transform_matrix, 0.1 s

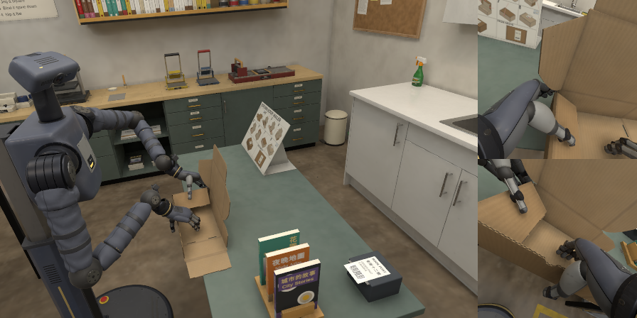R 400 -50 819, -1 12 -99, 100 0 -1, 77, tips 15 0 125, 21 93 125, 4 92 125, -12 94 122, -28 94 107. L 501 98 868, 19 -71 -68, -93 -36 11, 96, tips 17 12 123, 21 -103 125, 4 -104 125, -13 -105 121, -28 -103 103. Base. Camera 391 -1094 1664, 21 86 -47, 96 -27 -6
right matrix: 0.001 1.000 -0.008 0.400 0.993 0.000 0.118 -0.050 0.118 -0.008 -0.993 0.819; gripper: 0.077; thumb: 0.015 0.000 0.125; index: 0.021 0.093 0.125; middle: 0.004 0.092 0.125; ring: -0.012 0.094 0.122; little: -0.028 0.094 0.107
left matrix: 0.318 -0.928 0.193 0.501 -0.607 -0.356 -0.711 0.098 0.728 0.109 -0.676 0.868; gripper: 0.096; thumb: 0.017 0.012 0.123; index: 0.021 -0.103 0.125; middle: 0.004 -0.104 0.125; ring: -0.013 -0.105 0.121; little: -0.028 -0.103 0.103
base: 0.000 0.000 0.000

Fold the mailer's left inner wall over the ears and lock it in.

right matrix: 0.008 0.998 -0.060 0.395 0.993 -0.001 0.118 -0.051 0.117 -0.060 -0.991 0.805; gripper: 0.073; thumb: 0.014 0.001 0.125; middle: 0.004 0.086 0.127; little: -0.028 0.095 0.107
left matrix: 0.279 -0.949 0.151 0.506 -0.619 -0.297 -0.727 0.097 0.735 0.110 -0.669 0.867; thumb: 0.014 0.012 0.123; index: 0.021 -0.104 0.125; ring: -0.013 -0.104 0.121
